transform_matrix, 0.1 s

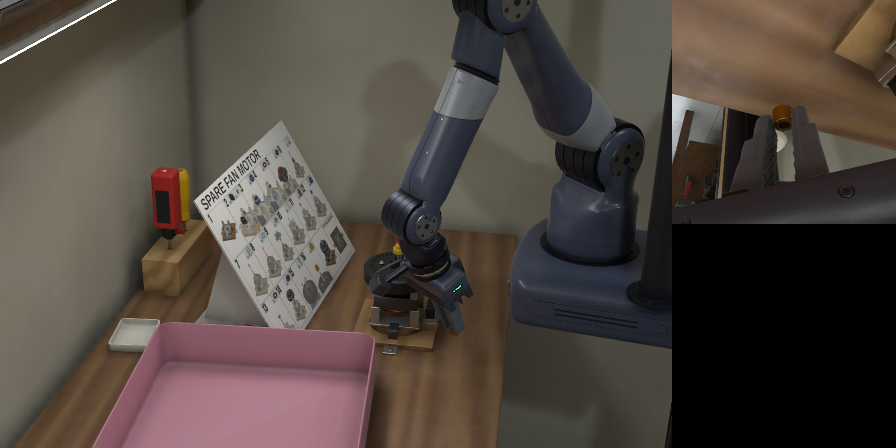R 240 217 89, -24 -33 -91, 80 -60 0, 15. Base. Camera -75 1651 912, 31 -86 -41, -94 -34 0
matrix: 0.548 0.801 -0.240 0.240 0.730 -0.599 -0.329 0.217 -0.407 0.005 -0.913 0.089; gripper: 0.015
base: 0.000 0.000 0.000

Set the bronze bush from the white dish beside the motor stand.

matrix: 0.581 0.771 -0.263 0.231 0.705 -0.637 -0.311 0.218 -0.407 -0.005 -0.914 0.049; gripper: 0.000
